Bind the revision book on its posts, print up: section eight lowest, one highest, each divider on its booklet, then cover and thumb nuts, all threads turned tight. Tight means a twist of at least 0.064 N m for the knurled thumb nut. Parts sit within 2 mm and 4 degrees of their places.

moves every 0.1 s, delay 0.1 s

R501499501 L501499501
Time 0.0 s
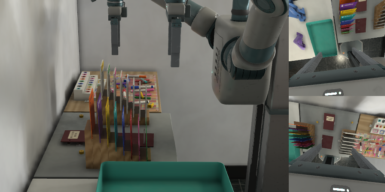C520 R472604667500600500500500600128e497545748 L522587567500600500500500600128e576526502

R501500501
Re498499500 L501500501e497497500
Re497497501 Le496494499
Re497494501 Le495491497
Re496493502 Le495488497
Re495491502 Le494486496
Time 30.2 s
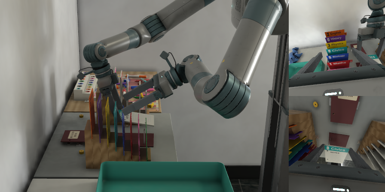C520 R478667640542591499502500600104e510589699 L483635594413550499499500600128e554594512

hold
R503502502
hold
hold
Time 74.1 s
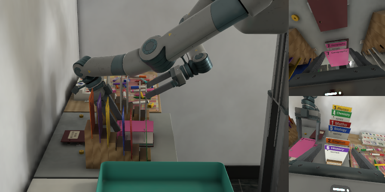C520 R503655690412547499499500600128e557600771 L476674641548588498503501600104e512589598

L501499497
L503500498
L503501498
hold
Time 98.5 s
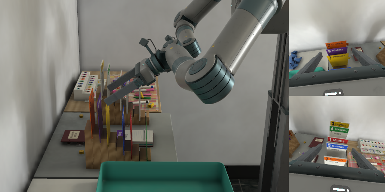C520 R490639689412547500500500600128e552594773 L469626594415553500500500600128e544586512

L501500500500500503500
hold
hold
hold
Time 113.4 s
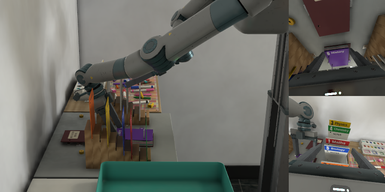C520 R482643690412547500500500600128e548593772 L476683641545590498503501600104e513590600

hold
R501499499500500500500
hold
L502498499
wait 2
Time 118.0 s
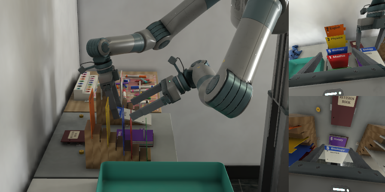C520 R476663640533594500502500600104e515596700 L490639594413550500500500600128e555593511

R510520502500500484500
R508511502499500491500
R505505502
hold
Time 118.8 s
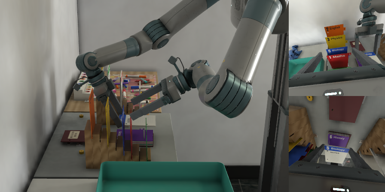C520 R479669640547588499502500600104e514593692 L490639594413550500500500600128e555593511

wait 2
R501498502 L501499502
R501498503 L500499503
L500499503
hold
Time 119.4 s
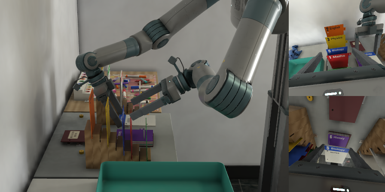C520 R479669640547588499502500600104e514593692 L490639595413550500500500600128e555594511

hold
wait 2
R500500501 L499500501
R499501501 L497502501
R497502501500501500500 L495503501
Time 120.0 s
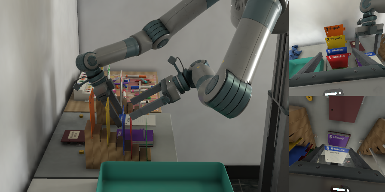C520 R478669641547588499502500600104e513593692 L489639595413550500500500600128e555594512

R497502501 L495503500
R497502501 L495502500
R497502501 L496502501
R498503502 L496502501
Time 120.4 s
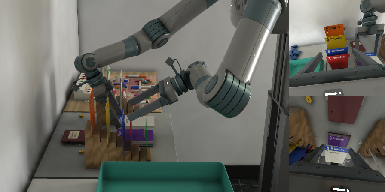C520 R477671641547588499503500600104e513592690 L487640595413550500500500600128e555594512

R498504502 L495503501e494497501
R500505502 L495503501
R500505501 L495503501
R501505501 L495502501
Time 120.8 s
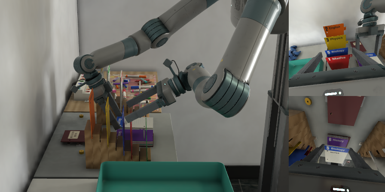C520 R476672641547588499503500600104e513591689 L485642595413550500500500600128e553593512

R501504500 L496502501
L495502501
R500501501 L496502501
R501500501
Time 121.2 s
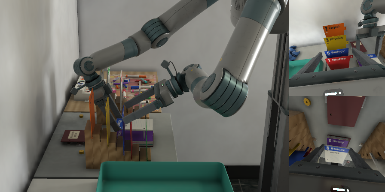C520 R476674641547588499503500600104e513591687 L483643595413550500500500600128e553593512

R502499501
R504499501
R504499502 L501499501
hold
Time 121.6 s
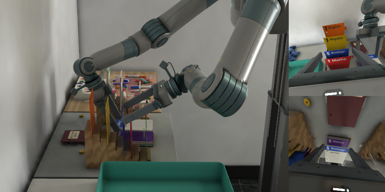C520 R476674641547588499503500600104e513591688 L483643595413550500500500600128e553593513

R500499502
R499499502
R498498501
R501498500
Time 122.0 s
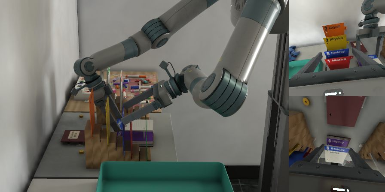C520 R476674641547588499503500600104e513591687 L483643595413550500500500600128e553593513

R503499500
R505499501
R505499502
R503499502
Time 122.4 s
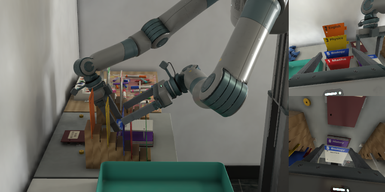C520 R476674641547588499503500600104e513592688 L483643594413550500500500600128e553593513

R500499502
R498499501
R498499500
R500499500
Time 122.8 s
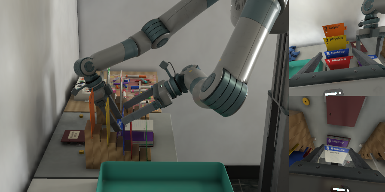C520 R476674641547588499503500600104e513591687 L483643595413550500500500600128e553593513

R502500501
R503501501
R503502501
hold
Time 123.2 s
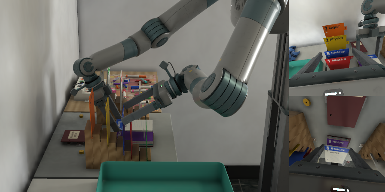C520 R476675641548588498503500600104e513591687 L483643595413550500500500600128e553593513

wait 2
R502500501
R502499501
R502497501
R502496501
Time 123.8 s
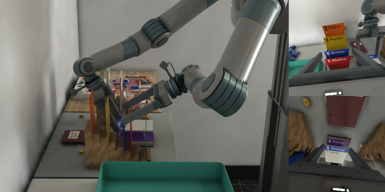C520 R476675641547588498503500600104e513591687 L483643595413550500500500600128e553593513

hold
hold
R501498501
R500498501
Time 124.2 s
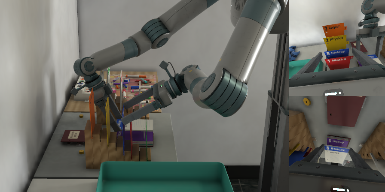C520 R476674641547588499503500600104e513591688 L483643595413550500500500600128e553593512

hold
R501499500
R503499500
R505499501
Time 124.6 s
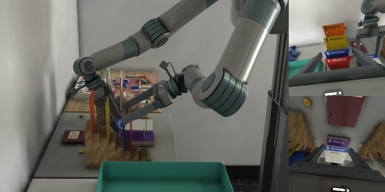C520 R476674640547588499503500600104e513591687 L483643594413550500500500600128e553593513

R504499503
R501499504
R499499503
R498499501
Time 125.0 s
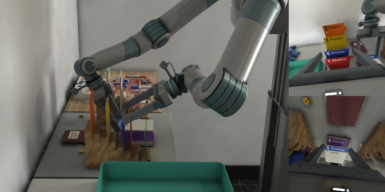C520 R476674641547588499503500600104e513591688 L483643595413550500500500600128e553593513

R499499499
R502499498
R504499499
R506499502
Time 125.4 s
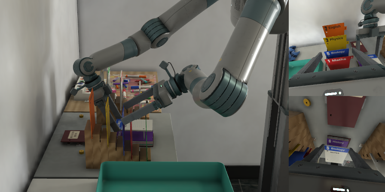C520 R476674640547588499503500600104e513591687 L483643594413550500500500600128e553593513

R504499503
R501499504
R499499503
R497499501
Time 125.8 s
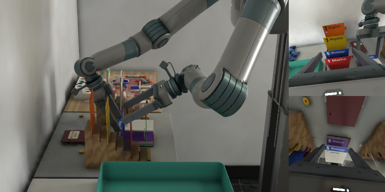C520 R476674641547588498503500600104e513591688 L483643595413550500500500600128e553593513

R499499499
R501499499
R503500500
R503502501
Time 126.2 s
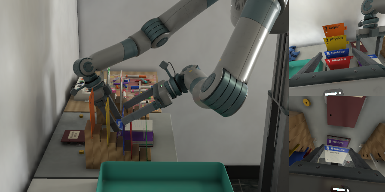C520 R476674641547588499503500600104e513591687 L483643594413550500500500600128e553593513

hold
hold
hold
R502501502501500501500
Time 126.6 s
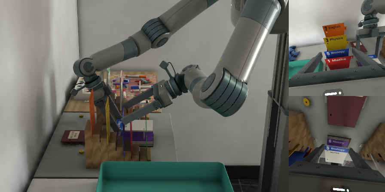C520 R476675641548588498503501600104e513591686 L483643595413550500500500600128e553593513

R502500502
R502498502
R501497502
R501496502
R501495502
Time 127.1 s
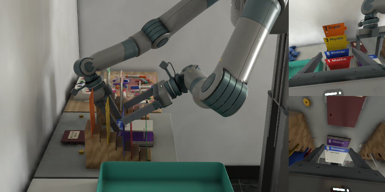C520 R476674641547588499503500600104e513591687 L483643594413550500500500600128e553593513

hold
R500497501
R500498500
R501498499
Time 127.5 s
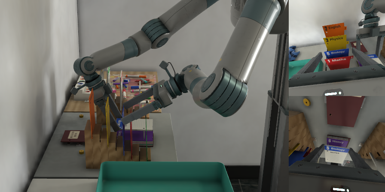C520 R476674641547588499503500600104e513591687 L483643595413550500500500600128e553593513

R503498498
R504499500
R504499502
R502499504
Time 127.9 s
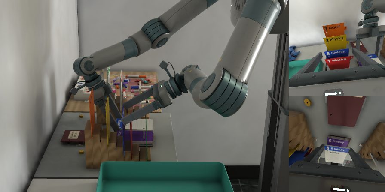C520 R476674640547588499503500600104e513591688 L483643594413550500500500600128e553593513

hold
R500498502
R500498500
R501499500
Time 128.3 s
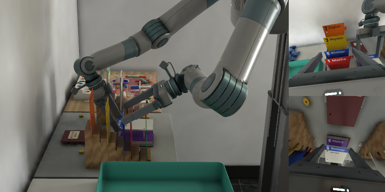C520 R476674641547588499503500600104e513591688 L483643595413550500500500600128e553593512

R501500500
R501500501
R500500501
R501499501
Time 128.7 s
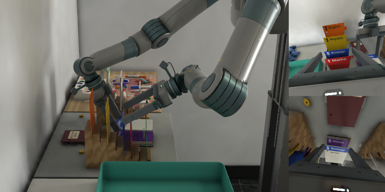C520 R476674641547588499503500600104e513591687 L483643594413550500500500600128e553593513

R503499500
R504499501
R504499502e498498502
R502499503
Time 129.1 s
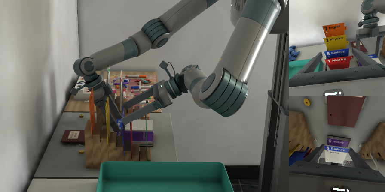C520 R476674641547588499503500600104e513591688 L483643594413550500500500600128e553593513

R500499502
R499499501
R499499500
R501499499
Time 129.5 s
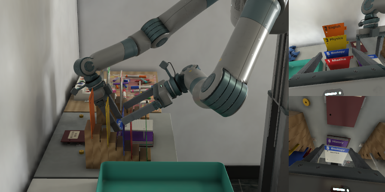C520 R476674641547588499503500600104e512590688 L483643595413550500500500600128e553593513

R503499500
R504499501
R505499502
R503499503
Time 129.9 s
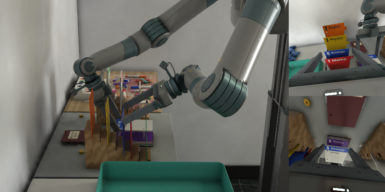C520 R476674641547588499503500600104e512591688 L483643594413550500500500600128e553593512

R500499502
R498499502
R498499500
R500499500
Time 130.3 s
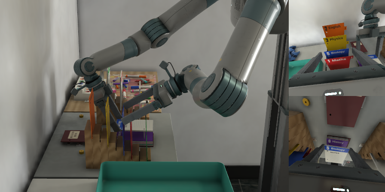C520 R476674641547588499503500600104e512590687 L483643595413550500500500600128e553593513

R502499500
R502500501
R503501502
R502501502
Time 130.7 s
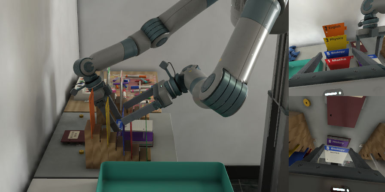C520 R476675641547588499503500600104e512591687 L483643595413550500500500600128e553593513

hold
hold
hold
R502508501500500501500
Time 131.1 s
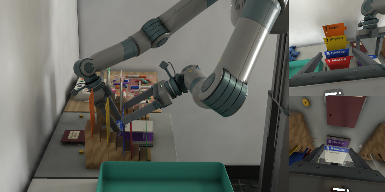C520 R476675641547588499503500600104e512591687 L483643595413550500500500600128e553593513

R502516501500500503500
R502520501500500503500
R501517501500500503500
R501510502
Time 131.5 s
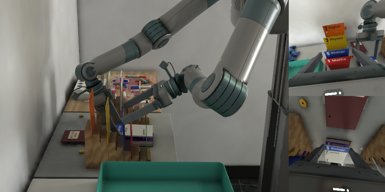C520 R476681641545590499503500600104e514592685 L483643595413550500500500600128e553593513

hold
hold
hold
R502499501500500501524 L501499501500500500468
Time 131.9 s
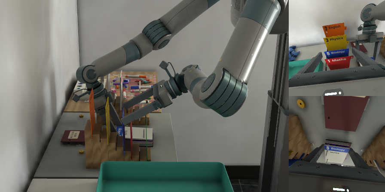C520 R476683641544590499503500600104e514592685 L483643594413550500500500600128e553593513

hold
hold
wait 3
R501498501 L501498501
L501495501
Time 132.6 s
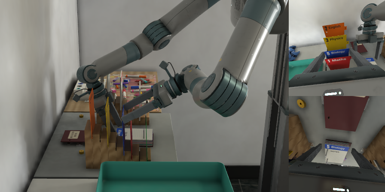C520 R476683641543590499503500600128e514593686 L483643594414550500500500600104e553593512

R501496501 L501490501
R502489501 L501479501
R502479501 L501469501e491490497
R501466501500500504500 L501465501e489488497
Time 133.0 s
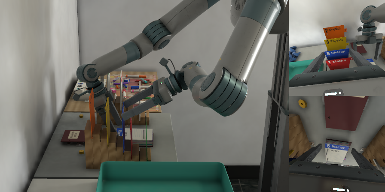C520 R476679641543590499503500600128e514593688 L483636595414550500500500600104e552592512

R501456501500500508500 L501468501
R502449502500500512500 L501479501
R503446502500500515500e501503542 L501488501
R502445502500500518500e495494541
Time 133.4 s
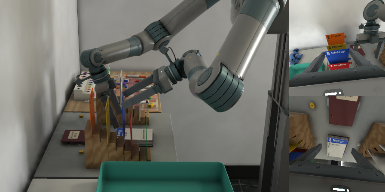C520 R476664641531595499503500600128e515596702 L483630595414550500500500600104e549589511

R501445502500499519500e488482541
R501445504500499519500e482472540
R502445508500499519500e480466540
R502445518500500518500e480461545
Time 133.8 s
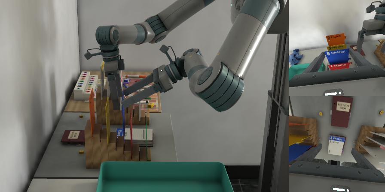C520 R476646642509600500502500600128e511589716 L483629594414550500500500600104e549589511

R502446530500500518500e484460550 L501499502
R500449542500500518500e493466554 L501498504
R499455550500499519500e502474556 L501498509
R497465554500499519500e511482557 L501499524
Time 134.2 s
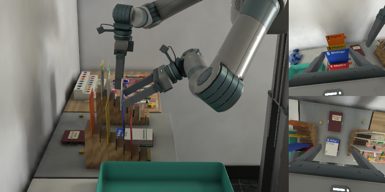C520 R476629653486599500502500600128e508578734 L483629595414550500500500600104e549589512

R495476555501499519500e517487557 L501499541
R494487556501500519500 L499500557499500497500
R493494555500500519500 L496501566500500492500e463525565
R492498553500500519500 L493503569500500486500e458518570
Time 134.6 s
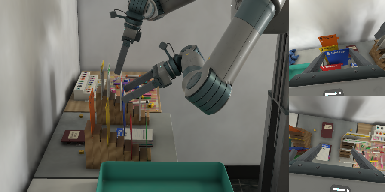C520 R473623672464593500501500600128e515574753 L482630611415553500500500600104e541598527

R492499548500500519500 L491505569500500481500e457510572
R493500540501500519500 L491507565500501477500e461504568
R494499531501499520500e534508532 L491509558500501476500e467499561
R496499521500499520500e531514523 L491511542501501475500e475495545
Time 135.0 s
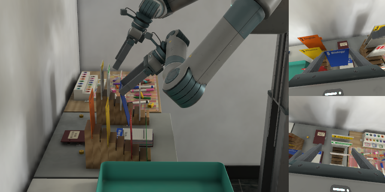C520 R470623687442582500501500600128e526575768 L478633636433574499500501600104e527600551

R498499513500499520500e528516516 L491513525501501475500e481492530
R499501506500500520500e524517509 L493515511501501475500e485491517
R500503501500500520500 L493517504501501475500
R500505499500500520500 L495519501500501476500
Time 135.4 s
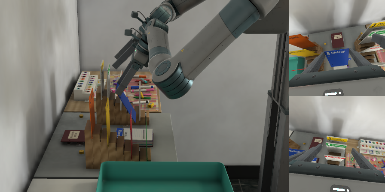C520 R469624690425566500500500600128e535580772 L475638640457590500501500600104e522598559

R501506499500500520500 L496521500500501476500
R502505499500499518500 L497522501500501476500
R502504499500499515500 L498523500500500476500
R502503499500499511500 L500525500500500476500
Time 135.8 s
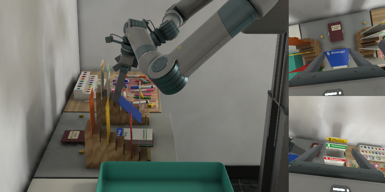C520 R470626690415552500500500600128e543587773 L474645641481598500502501600104e519596564

R501502499500500507500 L502526500500500476500
L503527500500500476500
L505528500500501476500
L507529500500501476500
